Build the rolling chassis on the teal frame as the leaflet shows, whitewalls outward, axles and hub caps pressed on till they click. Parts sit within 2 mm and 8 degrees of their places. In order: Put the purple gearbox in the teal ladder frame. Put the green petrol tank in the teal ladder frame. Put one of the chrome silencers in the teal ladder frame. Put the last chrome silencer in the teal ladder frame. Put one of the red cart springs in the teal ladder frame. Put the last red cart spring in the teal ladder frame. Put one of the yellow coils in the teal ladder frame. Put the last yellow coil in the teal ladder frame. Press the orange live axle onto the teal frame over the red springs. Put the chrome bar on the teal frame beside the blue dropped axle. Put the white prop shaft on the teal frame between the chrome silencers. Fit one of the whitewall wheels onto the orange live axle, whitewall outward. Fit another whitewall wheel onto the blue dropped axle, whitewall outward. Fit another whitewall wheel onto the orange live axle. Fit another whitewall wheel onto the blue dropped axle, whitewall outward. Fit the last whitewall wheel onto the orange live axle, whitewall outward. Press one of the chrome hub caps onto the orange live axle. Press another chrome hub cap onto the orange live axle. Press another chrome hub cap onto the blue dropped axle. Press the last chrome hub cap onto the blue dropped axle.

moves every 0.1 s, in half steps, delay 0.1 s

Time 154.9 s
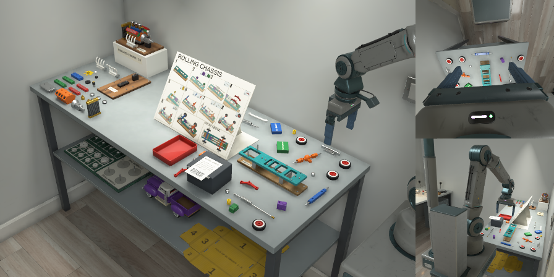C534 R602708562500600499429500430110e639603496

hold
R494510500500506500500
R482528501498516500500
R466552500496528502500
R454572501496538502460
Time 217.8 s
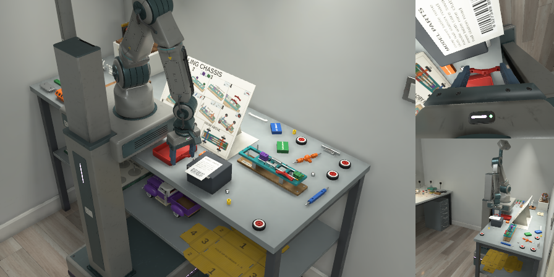C534 R482760606493599510414500448069e457616607

R520468469498570498500
R522482467498574498500
R520484465498576498500
R520484467500576498500
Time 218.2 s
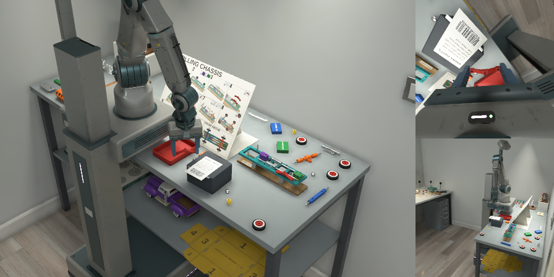C534 R486753599500599510400500497069e453613610

R520484467502576498500
R524486467502576498500
R530486470502574498500
R540488472502574498500
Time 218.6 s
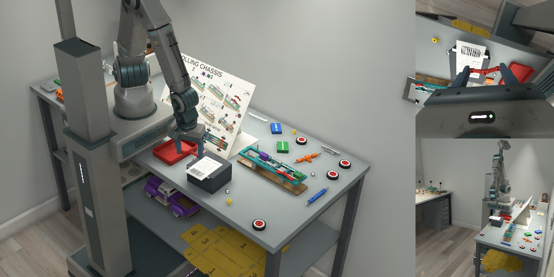C534 R491750592506599510414501551069e454613611

R552492475502576498500
R563496478502576500500
R575498478500574502500
R587500483500574504500
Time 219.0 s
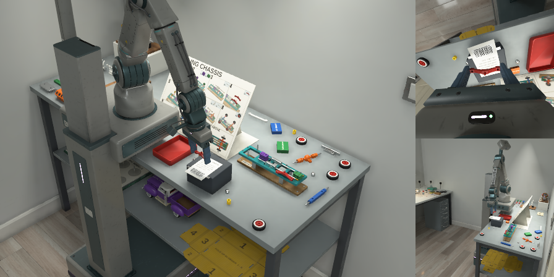C534 R502748587511599506453500588069e462614613

R595502485498576502500
R599502488498576502500
R601502486498576500500
R603504486498576498500
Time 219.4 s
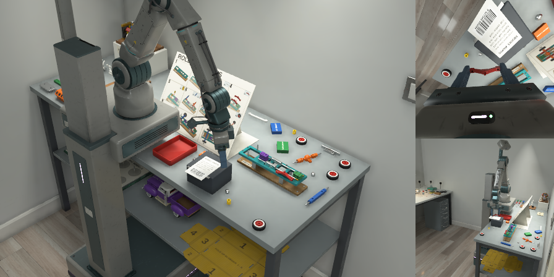C534 R522749584509600499506500600069e479619619

R601506488498576498500
R599506492498576496500
R595506493498576496500
R586508499498576496500
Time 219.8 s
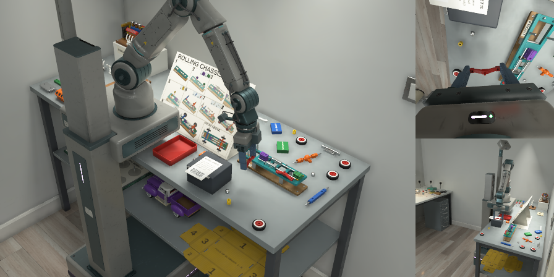C534 R543750582509599492557502582069e495627627

R578510506500576496500
R569514514500576496500
R561516520502576498500
R555518525502576500500
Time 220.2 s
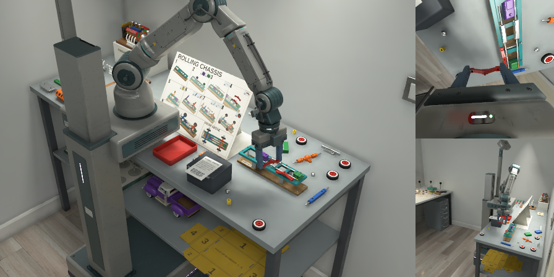C534 R559752584505599488592500540069e508637637

R548520531502576500500
R546522533502576500500
R544522533500576500500
R544522533498576500500
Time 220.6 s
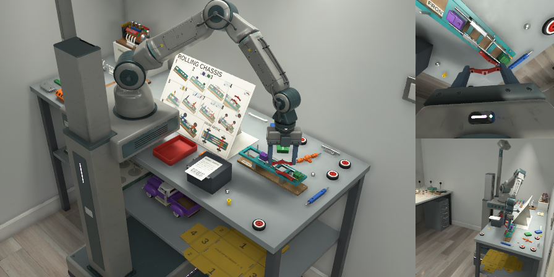C534 R570757590498599488599500486069e518649647

R544520533498574500500
R538520530498564500500
R531520524498552500500
R521524515498534500500
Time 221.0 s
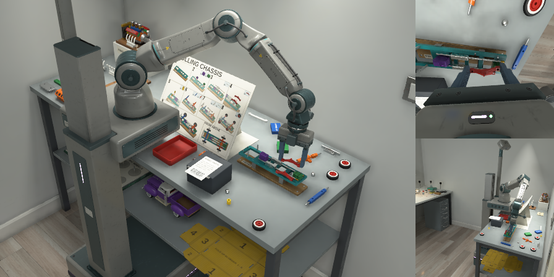C534 R579761598491599488578499437069e524660653

R512526507498520500500
R504518502
hold
hold
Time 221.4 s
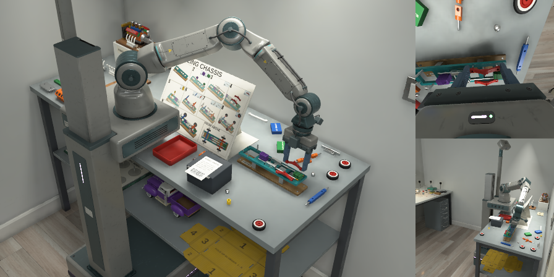C534 R581765598491599488572499430069e525664653

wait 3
R500500500
hold
hold
R500504500
R500510500502500500500
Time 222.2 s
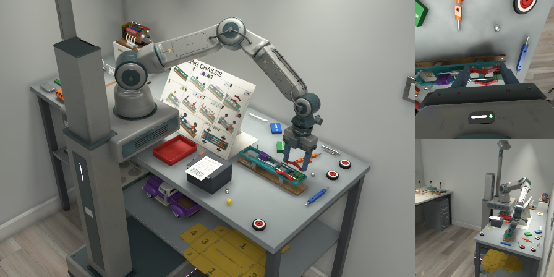C534 R581765598491599488572499431069e525665653

R500512500
R500512498
R500510498
R500510500
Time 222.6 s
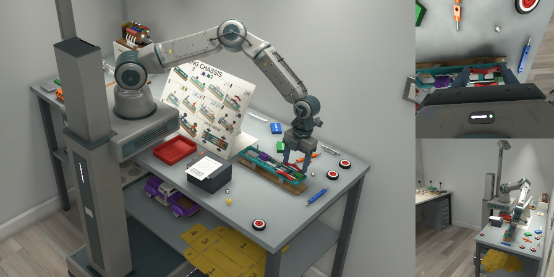C534 R580768598490599489572499431069e526666652

R500506500
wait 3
R500502500
hold
hold
R502502498500500500510
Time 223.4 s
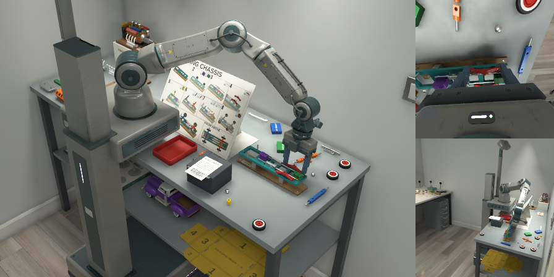C534 R580769598490599489572500431069e526666652

R504502496500500500508
hold
hold
hold
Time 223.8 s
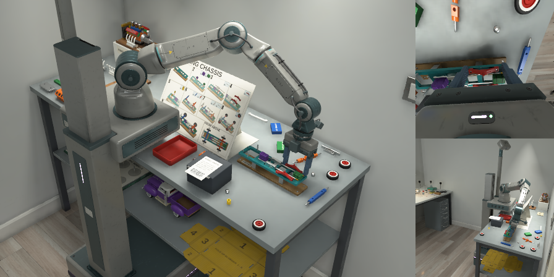C534 R581769598490599489572500430077e526667651

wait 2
R500480500
R496462498
R475450489500502498500
R447452475500506496465
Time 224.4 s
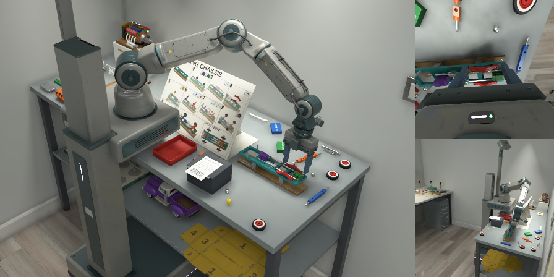C534 R579763597491599489572499430077e524662652

R420460459502510494500e470434494
R403470450504514494500e469438484
R393484444504514496500
R391494444504514496500
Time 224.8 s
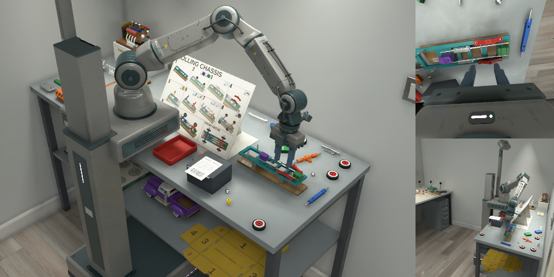C534 R563756588494599492566498425042e518649649

R391510446504514494500
R393526448504514494500
R399540448504512496500
R407546453504512496500
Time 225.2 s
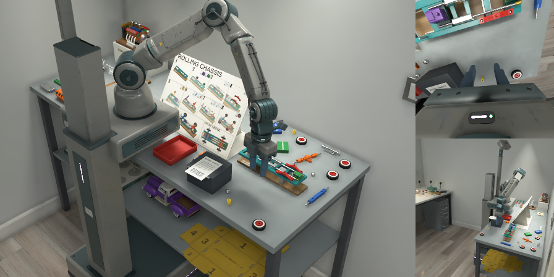C534 R540759576497600496558498419042e513643637

R420544459504510496500
R434536468502508498500
R453526477502506498500
R469516484
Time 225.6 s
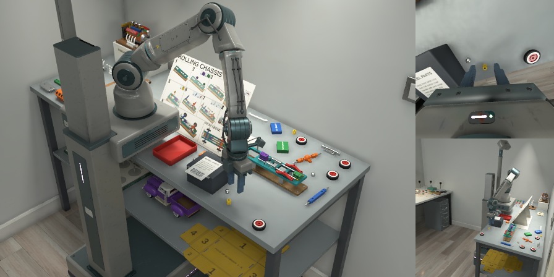C534 R525768568499600498552499415042e510643626

R484508491500502500500
hold
hold
hold
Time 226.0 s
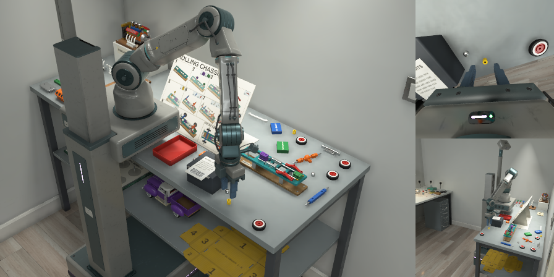C534 R522769567499600499551499414042e510643624

hold
hold
hold
R500516500
R500532498
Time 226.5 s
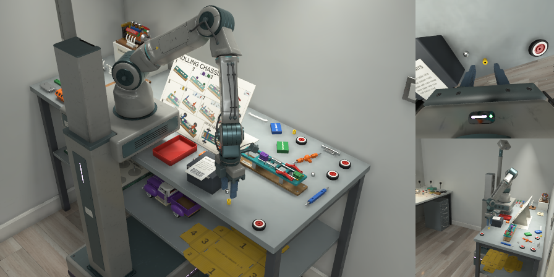C534 R522770567499600498551499414042e510644624

R498542498
R498542498
R500536500
R500526500
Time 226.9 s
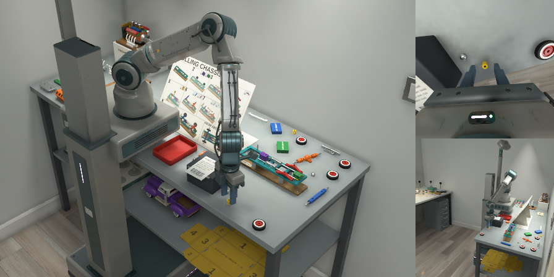C534 R521778566499600499551499414042e512649620

R500512500
hold
hold
R500500500500500500467
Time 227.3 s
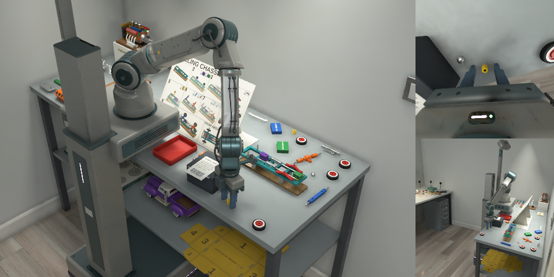C534 R522781566499600499551499414042e512650619

hold
hold
hold
hold
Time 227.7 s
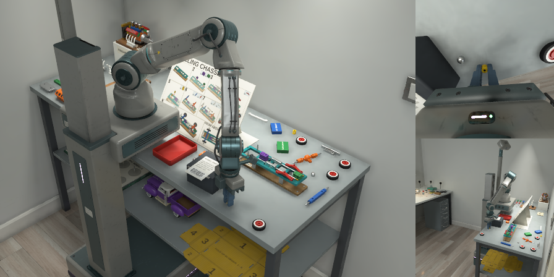C534 R522781566499600499551499414012e512651619

R500500500500500500496
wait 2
R500480502
R502460506500498500500
R510444527500488500500
R521438551500476500500
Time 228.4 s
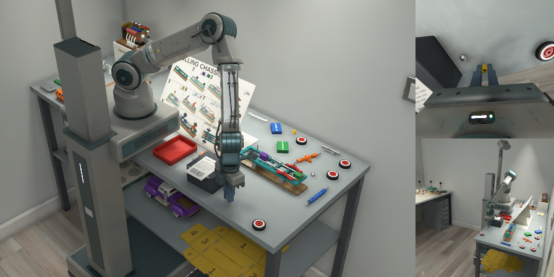C534 R523772570499600499556499417012e511645623

R530436578500466502500
R535438594500458502500
R540446606502452500500
R542458609502450500500
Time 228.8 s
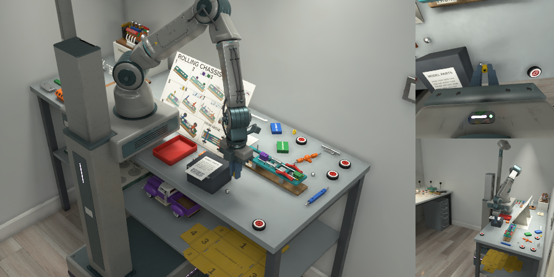C534 R530761587499600498576499435012e505634639

R544474611500450500500
R544486611500452500500
R536496598502458500500
R530504578502464500500
